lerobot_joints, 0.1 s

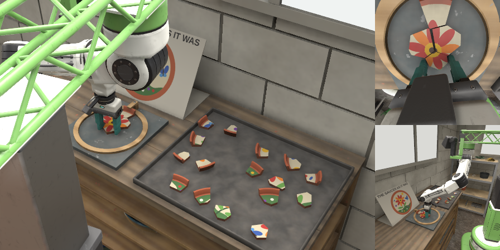R joints -90 77 124 91 -74 -58 -8, 625 284 882, 0 0 -100, -3 -100 0, 57. Torso joints 594. Base. Camera -504 -438 1970, 72 27 -63, 36 -93 1
{"j1.pos": -89.9, "j2.pos": 77.1, "j3.pos": 123.7, "j4.pos": 90.9, "j5.pos": -74.2, "j6.pos": -57.8, "j7.pos": -7.7, "grip.pos": 61, "t1.pos": 593.9, "forward.pos": 0.0, "left.pos": 0.0, "turn_left.pos": 0.0}

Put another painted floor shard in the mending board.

{"j1.pos": -89.9, "j2.pos": 77.1, "j3.pos": 123.7, "j4.pos": 90.9, "j5.pos": -74.2, "j6.pos": -57.8, "j7.pos": -7.7, "grip.pos": 58, "t1.pos": 593.9, "forward.pos": 0.0, "left.pos": 0.0, "turn_left.pos": 0.0}
